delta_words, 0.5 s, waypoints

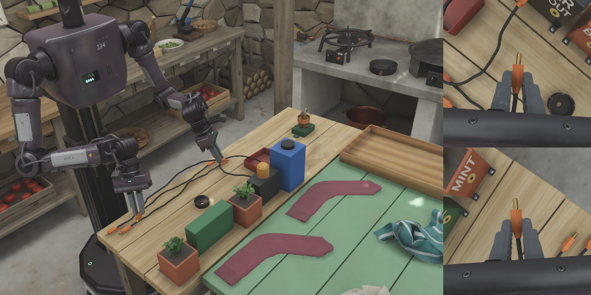R -331 875 991, 11 91 -39, -99 14 5, 12. L -72 878 1268, 38 92 -8, -15 -2 -99, 13. Base. Camera 1014, -4 55 84, 100 7 0

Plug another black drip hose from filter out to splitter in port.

R right 102 down 9 away 43 tipnear 2 ccw 32 tipleft 5 close 12 L right 43 down 9 near 25 tipaway 1 cw 21 close 13
